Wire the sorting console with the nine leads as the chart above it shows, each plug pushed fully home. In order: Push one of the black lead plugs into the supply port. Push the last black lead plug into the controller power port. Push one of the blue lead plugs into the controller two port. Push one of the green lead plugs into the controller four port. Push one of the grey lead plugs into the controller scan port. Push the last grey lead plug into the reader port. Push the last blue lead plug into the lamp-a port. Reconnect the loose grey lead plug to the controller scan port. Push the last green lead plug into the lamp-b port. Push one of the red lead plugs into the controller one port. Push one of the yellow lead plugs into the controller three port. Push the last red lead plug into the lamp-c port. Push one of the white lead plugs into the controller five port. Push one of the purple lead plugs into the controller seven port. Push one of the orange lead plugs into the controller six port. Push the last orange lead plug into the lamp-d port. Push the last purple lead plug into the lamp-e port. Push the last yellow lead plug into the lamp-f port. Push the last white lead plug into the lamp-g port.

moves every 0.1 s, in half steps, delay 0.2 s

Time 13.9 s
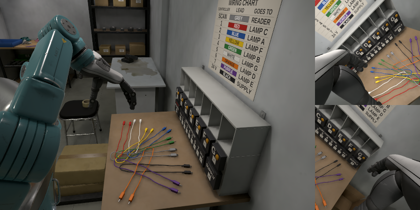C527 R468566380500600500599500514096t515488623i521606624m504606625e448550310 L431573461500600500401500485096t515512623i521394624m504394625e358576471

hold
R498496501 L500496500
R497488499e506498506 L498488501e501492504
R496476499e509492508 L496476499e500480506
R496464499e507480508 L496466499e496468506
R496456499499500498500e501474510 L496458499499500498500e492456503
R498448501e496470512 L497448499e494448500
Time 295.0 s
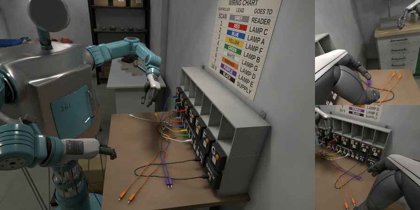C527 R454599359494585552597492524096t515488623i521606624m504606625e366564303 L490601452462586466443508582016t515475624i516432625m506457574e463556553

B499504527
B500505536
B500506545
B499507552
B499508558
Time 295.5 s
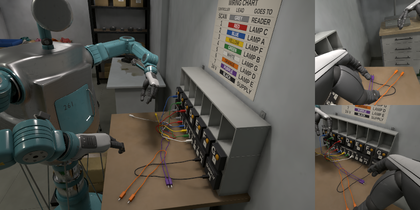C527 R461599366490585551595492531096t515488623i521606624m504606625e378564303 L488601462466586463436508577016t515475624i516432625m506457574e454556560

B499509564
B499509570
B499510574
B498510577
B498510579
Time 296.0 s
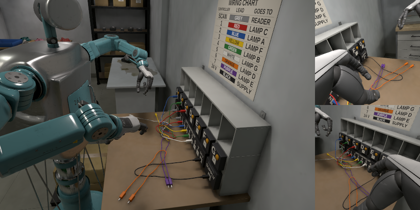C527 R476599390478585548585493553096t515488623i521606624m504606625e410564309 L481601489475586456420508560016t515475624i516432625m506457574e425557577

B499511579
B499511579
B499510578
B498510575
B498510571
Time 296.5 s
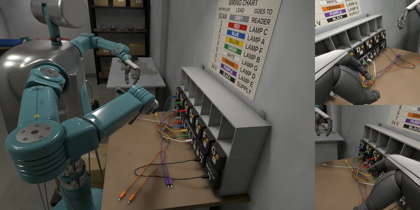C527 R488599424465585539565493576096t515488623i521606624m504606625e449564328 L463601520490586450406508533016t515475624i516432625m506457574e382557587

B499509567
B499508562
B499507555
B500506548
B500505540
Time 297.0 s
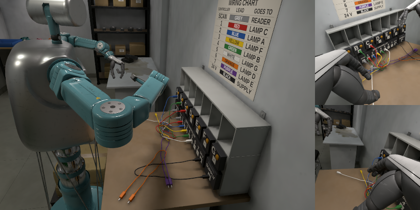C527 R489599457456585528543493590096t515488623i521606624m504606625e477564353 L439601543503586449401508507016t515475624i516432625m506457574e343557586

B500504531
B500503522
B500502513
hold
hold
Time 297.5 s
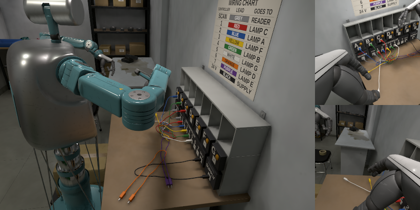C527 R486599473452585522530493595096t515488623i521606624m504606625e489564369 L425601551510586450401508494016t515475624i516432625m506457574e324557581

hold
Rm500497500
Ri498500500m500480498
Ri496500500m500453483
Ri495500500m502444459
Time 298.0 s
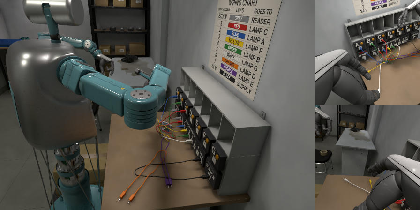C527 R486599474452585521529492595096t515488623i521606624m504606625e490564370 L424601552511586450401508492016t515475624i516432625m506457574e323556580

Rm502460454
Ri498500500m502484467
hold
Rm500500495
Rt500501500i499499500
